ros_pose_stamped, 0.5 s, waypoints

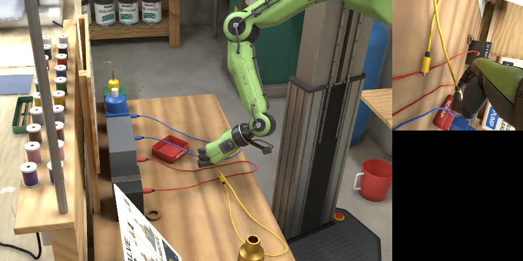R -30 -553 63, -80 -16 -58, 32 -93 -18, 3, tips 18 34 106, 18 58 108, 7 45 62, -10 43 55. Base. Camera 1041 -1201 949, -73 42 -53, 49 87 2
pose: {position: {x: -0.0299, y: -0.5531, z: 0.0628}, orientation: {x: -0.868, y: -0.186, z: 0.460, w: 0.006}}
gripper: {position: 0.0028}
thumb: {thumb_x: 0.0177, thumb_y: 0.0339, thumb_z: 0.1064}
index: {index_x: 0.0182, index_y: 0.0583, index_z: 0.1082}
middle: {middle_x: 0.0067, middle_y: 0.0451, middle_z: 0.0621}
ring: {ring_x: -0.0101, ring_y: 0.0434, ring_z: 0.0553}
base: {forward: 0.0000, left: 0.0000, turn_left: 0.000}

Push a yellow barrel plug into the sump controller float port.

pose: {position: {x: -0.0914, y: -0.6190, z: 0.0676}, orientation: {x: -0.748, y: -0.447, z: 0.489, w: 0.033}}
gripper: {position: 0.0000}
thumb: {thumb_x: 0.0177, thumb_y: 0.0449, thumb_z: 0.1003}
index: {index_x: 0.0203, index_y: 0.0468, index_z: 0.1016}
middle: {middle_x: 0.0067, middle_y: 0.0451, middle_z: 0.0624}
ring: {ring_x: -0.0101, ring_y: 0.0429, ring_z: 0.0553}
